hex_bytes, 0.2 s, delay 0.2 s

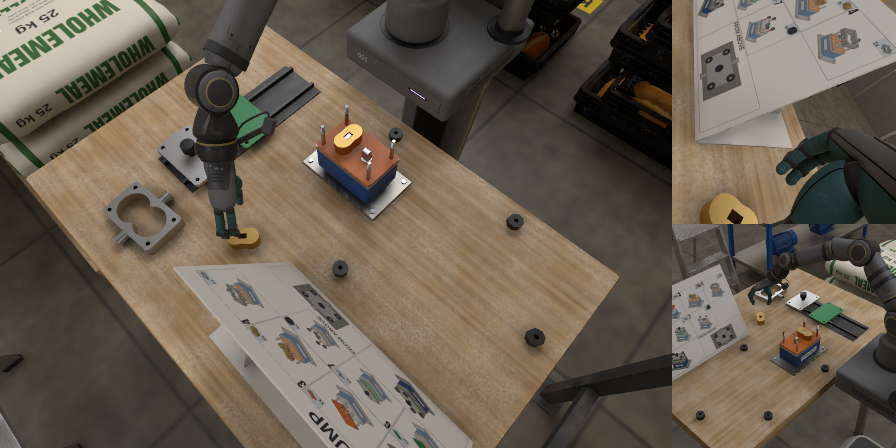R -188 651 339, -1 100 -1, -7 -2 -100, 48, tips 13 9 104, 18 70 105, 3 70 105. Base. Camera 1603, -2 90 44, 100 2 0

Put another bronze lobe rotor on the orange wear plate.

7F08068797FA8097E964B800800800800800800800800800800800800
